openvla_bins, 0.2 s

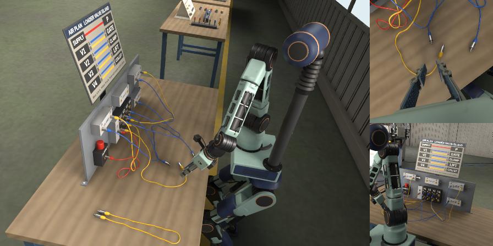R 6 212 1258, -52 50 70, 53 -46 72, 33. Base. Camera 955, 11 -80 -59

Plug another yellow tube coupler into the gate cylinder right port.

122 114 124 128 128 128 61 128 128 128
